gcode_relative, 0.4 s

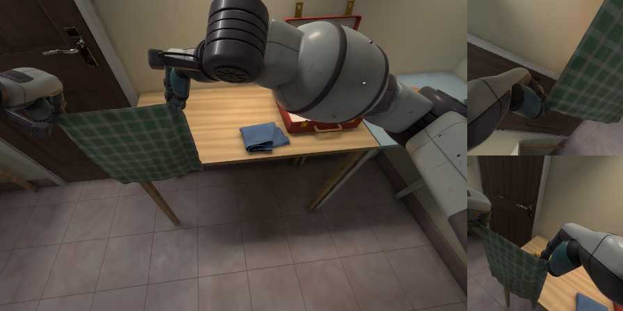R 598 93 299, 6 37 -93, 95 27 17, 0, tips 20 51 153, 31 64 155, 4 57 153. L 594 385 283, 22 44 -87, -97 16 -16, 0, tips 20 -53 153, 31 -65 156, 5 -59 152. Base. Head -6 54. Camera 211 -8 598, 58 -6 -81, -10 -99 0

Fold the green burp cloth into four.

T1 G91 G1 X17.6 Y0.4 Z0.3
T2 G91 G1 X18.9 Y0.2 Z0.1
